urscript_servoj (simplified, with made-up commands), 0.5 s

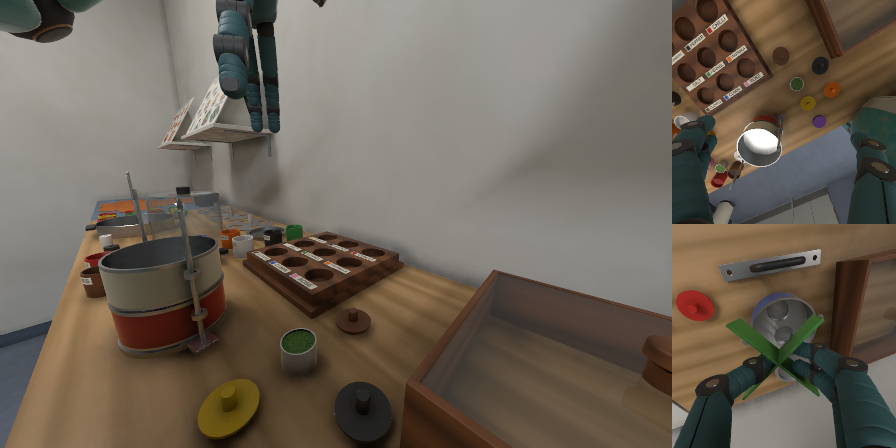R joints 32 102 -19 129 101 -64 -37, 369 -314 151, 27 23 -93, 12 96 27, 18, tips 0 -18 145, 12 16 146, -12 17 146. L joints 81 96 -37 127 -58 107 -66, 289 307 286, -1 1 -100, -57 -82 0, 126, tips 0 82 142, 12 -81 143, -12 -81 142. Torso joints 483. Base. Head 46 14. Camera 173 67 229, 68 70 -25, 72 -70 0
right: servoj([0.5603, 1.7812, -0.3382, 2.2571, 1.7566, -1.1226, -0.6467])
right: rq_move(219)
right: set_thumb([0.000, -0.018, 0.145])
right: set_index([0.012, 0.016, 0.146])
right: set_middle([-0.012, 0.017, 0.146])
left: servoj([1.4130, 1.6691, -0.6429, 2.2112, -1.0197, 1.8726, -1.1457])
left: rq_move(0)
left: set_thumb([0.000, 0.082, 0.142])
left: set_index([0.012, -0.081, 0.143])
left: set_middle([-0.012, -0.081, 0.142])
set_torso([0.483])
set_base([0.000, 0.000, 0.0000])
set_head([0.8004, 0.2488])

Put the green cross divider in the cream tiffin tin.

right: servoj([1.1520, 1.3401, -0.5400, 2.4288, 1.6328, -1.6301, 0.0107])
right: rq_move(248)
right: set_thumb([0.000, -0.013, 0.143])
right: set_index([0.012, 0.012, 0.145])
right: set_middle([-0.012, 0.012, 0.144])
left: servoj([1.4089, 1.6681, -0.6454, 2.2103, -1.0224, 1.8703, -1.1481])
left: set_thumb([0.000, 0.083, 0.142])
left: set_middle([-0.012, -0.081, 0.143])
set_head([0.7984, 0.2492])
